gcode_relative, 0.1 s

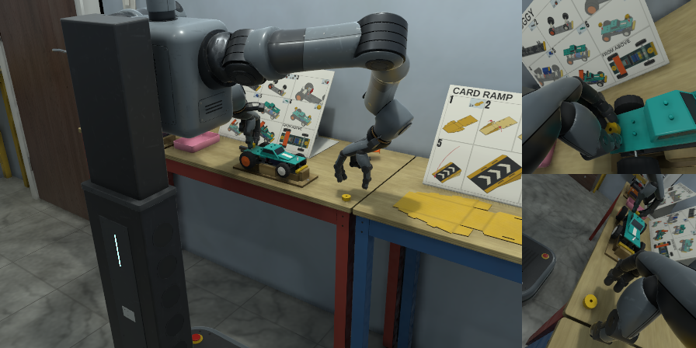R 382 -327 64, 0 1 -100, 13 99 1, 59, tips 16 9 123, 27 84 125, 6 84 125, -13 40 67. L 417 55 86, 1 0 -100, -94 -34 -2, 15, tips 17 -30 123, 25 -62 124, 6 -61 124, -14 -43 57. Base. Camera -785 -937 673, 71 57 -41, 61 -79 -4

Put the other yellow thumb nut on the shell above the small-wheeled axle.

T1 G91 G1 X-1.5 Y2.0 Z-5.1 A0.1 B0.0 C2.0 S58.6
T2 G91 G1 X0.0 Y0.0 Z0.0 A0.0 B0.0 C0.0 S0.1
